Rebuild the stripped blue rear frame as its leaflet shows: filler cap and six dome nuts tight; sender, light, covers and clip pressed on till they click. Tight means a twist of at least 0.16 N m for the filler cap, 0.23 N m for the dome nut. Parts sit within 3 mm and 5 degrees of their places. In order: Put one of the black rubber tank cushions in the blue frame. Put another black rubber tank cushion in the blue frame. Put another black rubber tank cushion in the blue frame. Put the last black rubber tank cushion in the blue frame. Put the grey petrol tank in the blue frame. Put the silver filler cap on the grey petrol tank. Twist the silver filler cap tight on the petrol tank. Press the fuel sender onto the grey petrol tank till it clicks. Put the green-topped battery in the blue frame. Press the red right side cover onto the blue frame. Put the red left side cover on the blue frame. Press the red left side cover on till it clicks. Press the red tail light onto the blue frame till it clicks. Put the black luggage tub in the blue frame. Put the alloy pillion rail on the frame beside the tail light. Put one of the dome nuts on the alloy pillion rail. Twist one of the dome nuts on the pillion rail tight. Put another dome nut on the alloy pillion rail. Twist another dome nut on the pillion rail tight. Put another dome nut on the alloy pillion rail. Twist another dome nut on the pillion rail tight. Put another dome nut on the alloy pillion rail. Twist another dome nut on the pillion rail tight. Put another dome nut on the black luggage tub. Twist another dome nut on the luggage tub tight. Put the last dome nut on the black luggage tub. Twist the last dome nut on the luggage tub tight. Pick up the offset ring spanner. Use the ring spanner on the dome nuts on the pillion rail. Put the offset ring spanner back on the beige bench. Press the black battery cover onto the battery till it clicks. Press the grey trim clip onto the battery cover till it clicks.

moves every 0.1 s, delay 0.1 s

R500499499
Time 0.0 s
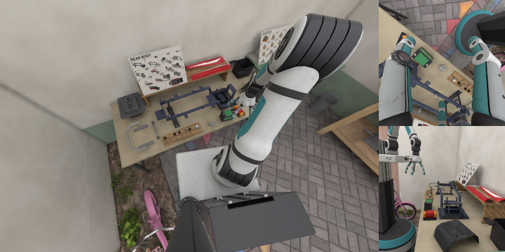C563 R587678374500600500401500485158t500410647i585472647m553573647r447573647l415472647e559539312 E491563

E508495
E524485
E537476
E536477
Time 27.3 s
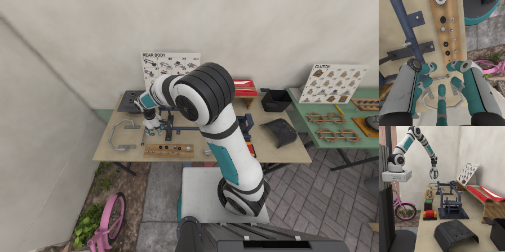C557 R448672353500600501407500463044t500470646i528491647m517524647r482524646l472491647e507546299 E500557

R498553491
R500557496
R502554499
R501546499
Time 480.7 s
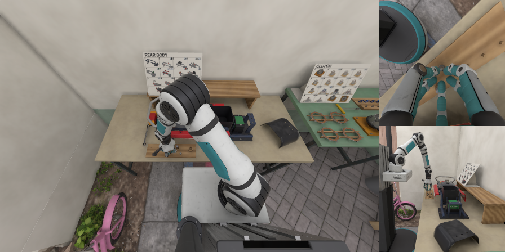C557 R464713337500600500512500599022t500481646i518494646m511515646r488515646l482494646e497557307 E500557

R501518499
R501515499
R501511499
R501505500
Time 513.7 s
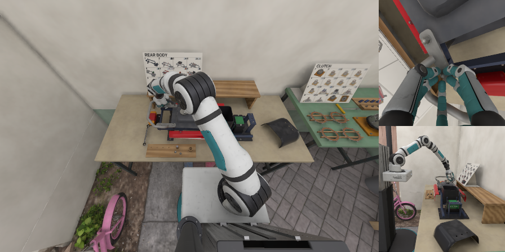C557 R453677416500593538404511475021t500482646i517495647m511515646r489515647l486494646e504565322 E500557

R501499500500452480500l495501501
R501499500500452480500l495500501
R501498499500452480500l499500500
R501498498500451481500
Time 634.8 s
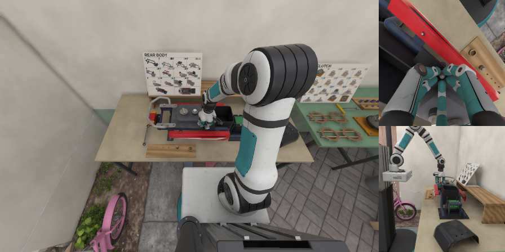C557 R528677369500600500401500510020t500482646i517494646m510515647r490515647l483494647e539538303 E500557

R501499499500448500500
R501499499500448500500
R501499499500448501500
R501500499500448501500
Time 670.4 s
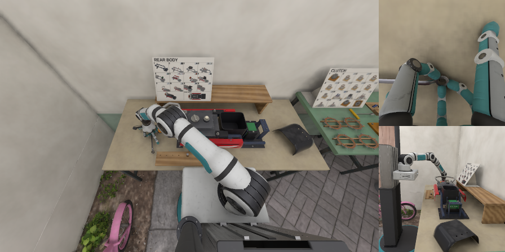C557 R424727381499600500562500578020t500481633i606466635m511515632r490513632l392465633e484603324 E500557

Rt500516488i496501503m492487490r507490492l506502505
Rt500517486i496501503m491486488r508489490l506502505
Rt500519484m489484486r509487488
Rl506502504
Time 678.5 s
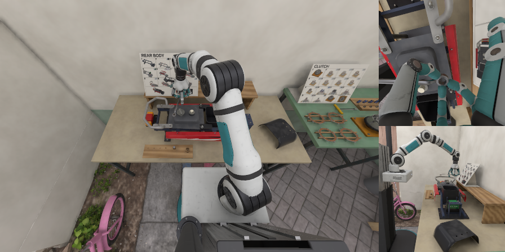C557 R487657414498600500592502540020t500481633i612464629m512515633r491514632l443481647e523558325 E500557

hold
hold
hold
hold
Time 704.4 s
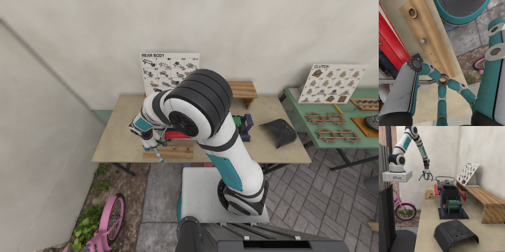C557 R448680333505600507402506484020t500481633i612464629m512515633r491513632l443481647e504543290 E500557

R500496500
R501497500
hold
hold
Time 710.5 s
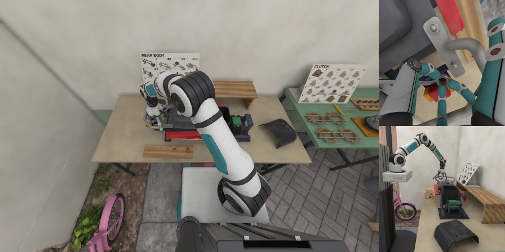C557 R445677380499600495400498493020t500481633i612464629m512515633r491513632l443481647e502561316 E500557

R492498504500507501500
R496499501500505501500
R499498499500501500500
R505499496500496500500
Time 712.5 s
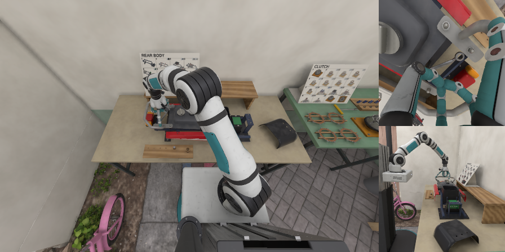C557 R454670392503600505404501530000t500493624i612464629m507506626r495505625l444481647e507558316 E500557

R512499512504511499500
R507499506503506500500
hold
hold
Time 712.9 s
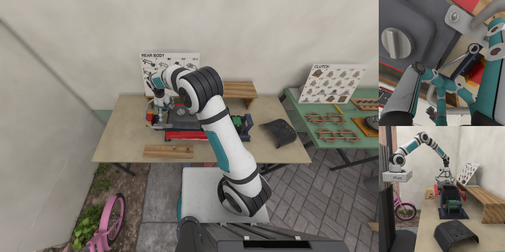C557 R459670397506599510411501545000t500493624i612464629m507506626r495505625l444481647e508559317 E500557

R501499499500500500500
R501499499
Rt500510506i495501504m495497502r504497502l496499500
Ri486504511m499503505r499504506
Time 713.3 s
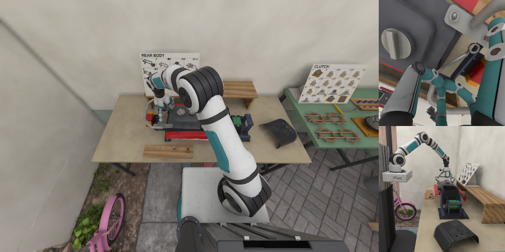C557 R459670397506599510411501546000t500493624i612464629m507506626r495505625l443481647e508559318 E500557

Rt500493513i484505511m500503505r498504506
Rt500488510i484505510m501503505r497503505
Ri483505509r498502505
Ri483505507m501503505r498502505
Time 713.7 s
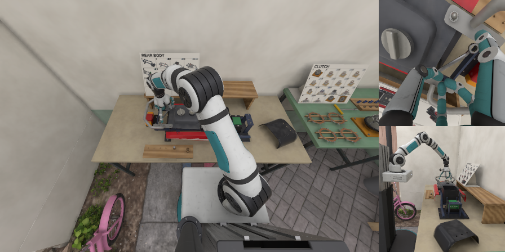C557 R459670397506599510411501546011t500487640i592470643m508511636r492511636l440480647e508559317 E500557

Rt500498502i487504505m502503505r498503505
Rt500499501i491503503m502503504r498503504
Ri492503501m503503504r498504504
Rm503503504r498504504
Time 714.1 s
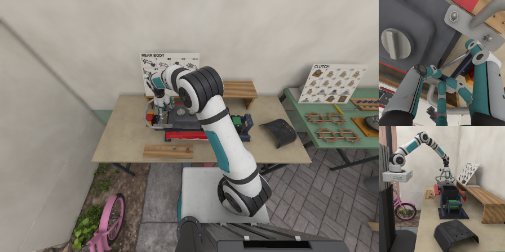C557 R459670397506599510411501546017t500486641i578474648m510514640r489514641l440480647e508559317 E500557

Rt500499501i495502500m503503504r497503504
Rt500497503i494502500m502504504r497503504
Rt500494505i494502500m502503503
Ri494502500
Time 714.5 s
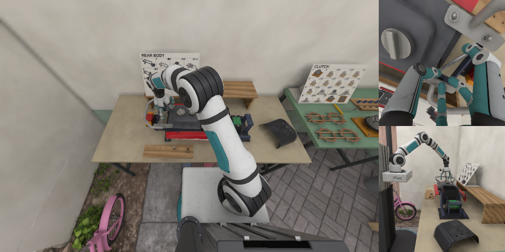C557 R459670397506599510411501546026t500484644i570477648m514519646r486519646l440480647e508559317 E500557

Ri494502499
Ri495502499
Ri495502499
hold
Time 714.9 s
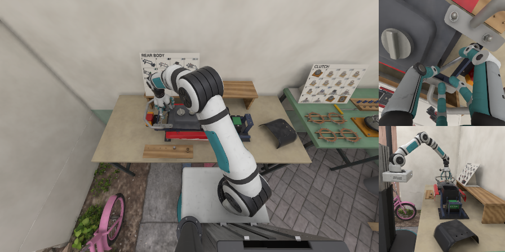C557 R459670397506599510411501546030t500480647i562480647m515520647r486519647l440480647e508559317 E500557

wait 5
R501504500500501500500
R501510501501503501500
R501514501
R502514501
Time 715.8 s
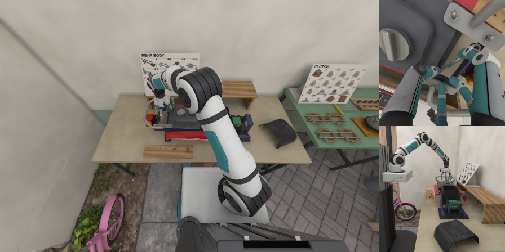C557 R459672398506599511412500547030t500480647i561480647m515520647r486519647l440480647e507560318 E500557

R502513500
R501510500
R501507500
R501505500
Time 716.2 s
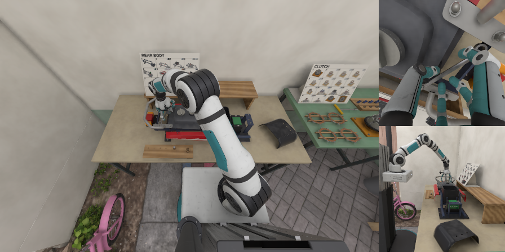C557 R459678398505599511412500548030t500480647i561480647m515520647r486519647l440480647e506562320 E500557

hold
hold
hold
Rt500513499m495494500r505494500
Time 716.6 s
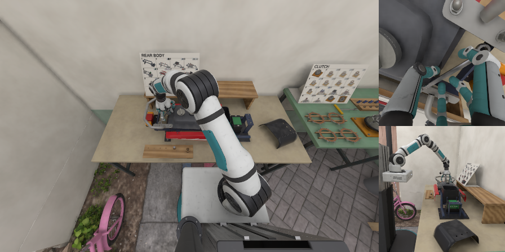C557 R459680398505599511412500548030t500480647i561480647m515520647r486519647l440480647e506563321 E500557

hold
Rt500515497m495494500r505494500
Rt500513495m495494500r505494500
Rt500517491m496493499r504494499
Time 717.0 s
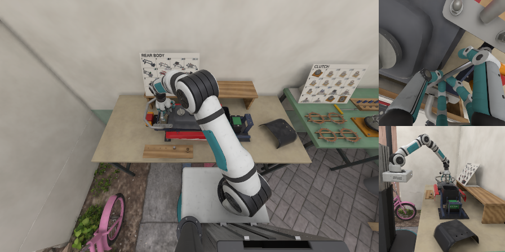C557 R459680398505599511412500548013t500492646i561480647m510515647r490514647l440480647e506563321 E500557

Rt500519488m497493499r504493499
Rt500520487m498491499r502492499
Rt500514490m500490499r501491499
Rt500503497m498488497r503494498
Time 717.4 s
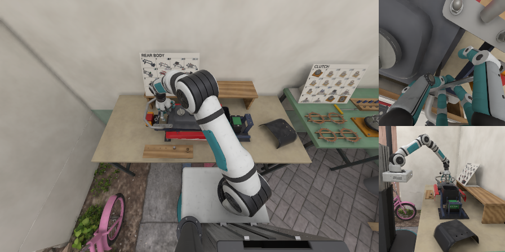C557 R459680398505599511412500548006t500505640i561480647m508512649r492512649l440480647e506563321 E500557

Rt500497499m496486494r503496497
Rt500492501
Rt500496502r502498498
Rt500500501m496491495
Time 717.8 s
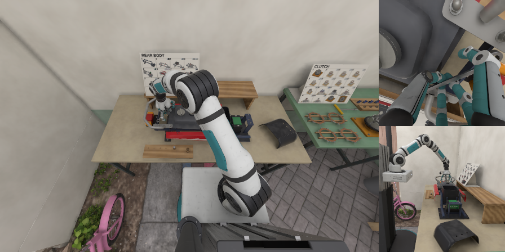C557 R459680398505599511412499548000t500498641i561480647m509505648r493509648l440480647e506563321 E500557

Rm497503499
Rt500501500m497504499
Rr501499499
hold
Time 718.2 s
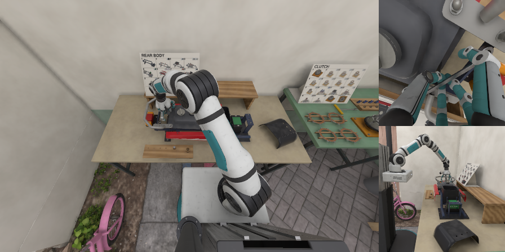C557 R459680398505599511412499548001t500499642i561480647m508509648r493509648l440480647e506563321 E500557

hold
hold
hold
hold
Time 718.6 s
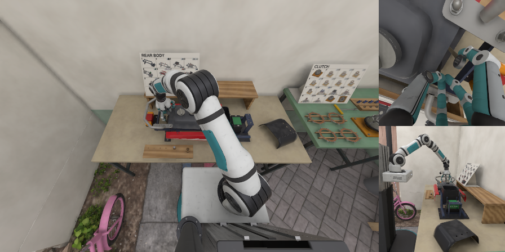C557 R459680398505599511412499548001t500498642i561480647m508509648r493509648l440480647e506563321 E500557

hold
hold
Rt500488503m504507500r496507500l516505500
Rt500486503l511504502
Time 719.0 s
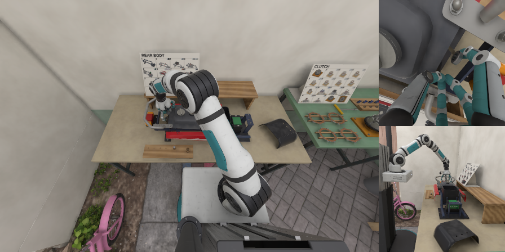C557 R459680398505599511412499548004t500496643i561480647m508510648r492510647l443481647e506563321 E500557

Rt500486503m504507500r496507500l510504502
Rt500487502m505506500r495506500l510503501
Rt500493499m503505499r496505499l512504500
Rm502503499l512504500
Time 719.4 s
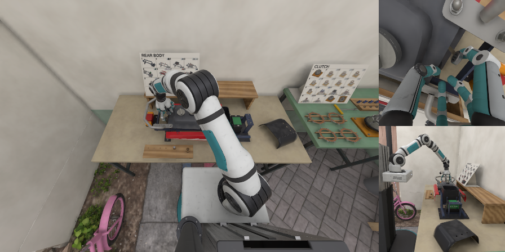C557 R459680398505599511412499548026t500480646i561480647m513517647r488517647l455486649e506563321 E500557

Rt500497501l512504499
Rl512504499
Rl512504498
hold
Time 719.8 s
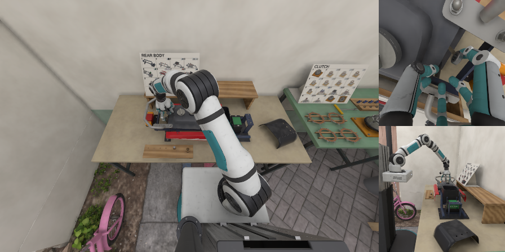C557 R459680398505599511412499548032t500476647i561480647m514519647r486520646l470490648e506563321 E500557

hold
R501499497
R501499496
R500499495
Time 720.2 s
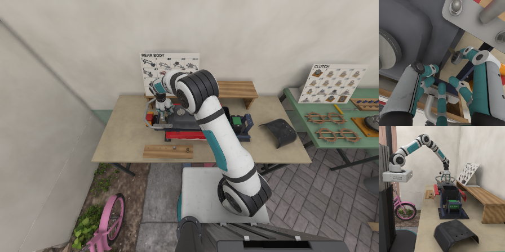C557 R459680398505599511412499548033t500476647i561480647m514519647r486520646l476492647e506563320 E500557

R499499494
R499500494
R500500494
R500499494
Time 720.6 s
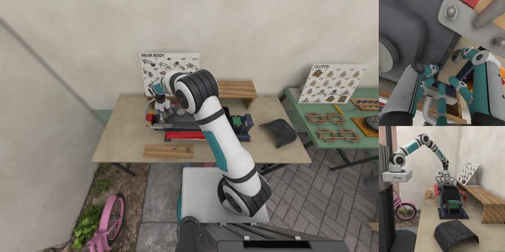C557 R459680396505599511412499548033t500476647i561480647m514519647r486520646l476492647e506562320 E500557

R500499494
R500499495
R500499496
R500499497
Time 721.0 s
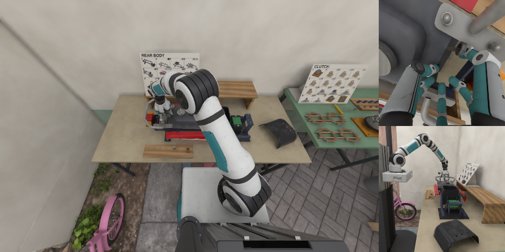C557 R458680394505599511412500548033t500476647i561481647m514519647r486520646l476492647e505561319 E500557

hold
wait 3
R502498499
hold
R504497499
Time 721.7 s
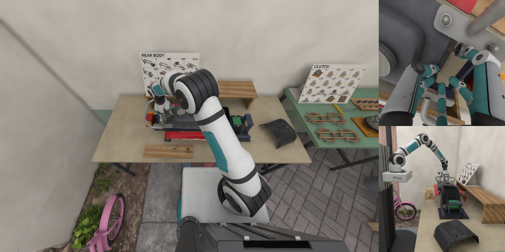C557 R458680394505599511412499548033t500476647i561481647m514519647r486520646l476492647e505561318 E500557

R505497499
R505498499
R505499499
R506498499
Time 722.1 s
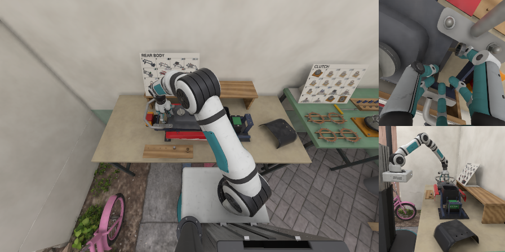C557 R460680394505599511412499548033t500476647i561481647m514520647r486520646l476492647e506560318 E500557

R506498499
R505498499
R504499499
hold
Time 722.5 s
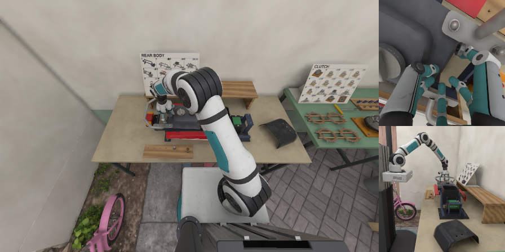C557 R462680394505599511412499548033t500476647i561481647m514520647r486520646l476492647e507559318 E500557

hold
R499498499
R498498499
R497498499
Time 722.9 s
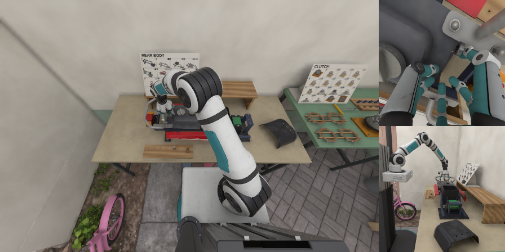C557 R461679394505599511412500548033t500476647i561481647m514520647r486520646l476492647e507559318 E500557

R497498499
hold
hold
hold
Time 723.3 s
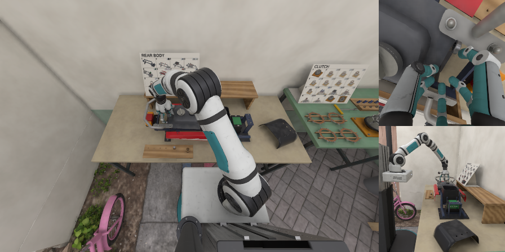C557 R460679394505599511412500548033t500476647i561481647m514520647r486520646l476492647e507560318 E500557

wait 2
R501493499
R500486499
R500480497499499500500
R501478495498497500500
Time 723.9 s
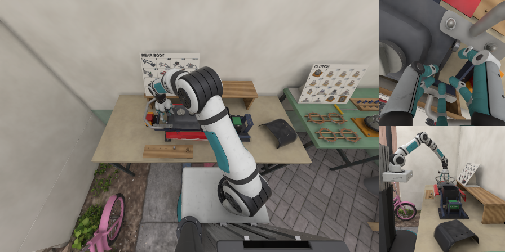C557 R460676394505599511412499548033t500476647i561481647m514520647r486520646l476492647e507559317 E500557

R502481491497494500500
R503485486496491501500
R503491480494487501500
R504495476492484501500
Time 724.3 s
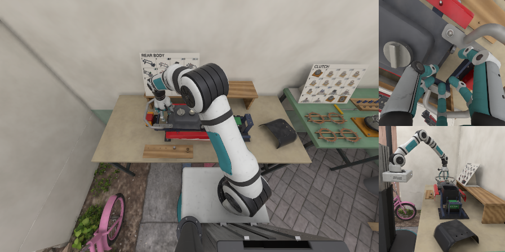C557 R460669389504600506408501538033t500476647i561481647m514520647r486520646l476492647e509555314 E500557

R505498475492483502500
R505500476493484503500
R504503481494487502500
R503506486496491501500
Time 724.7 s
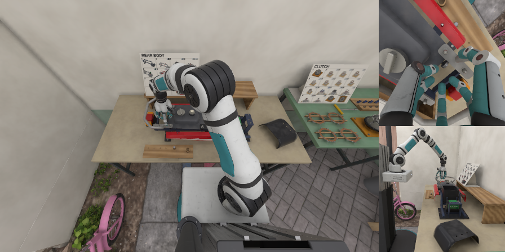C557 R462669378500600495401501513033t500476647i561481647m514520647r486520646l476492647e512551311 E500557

R502508492498495501500
R501508496499498501500
hold
R501501499
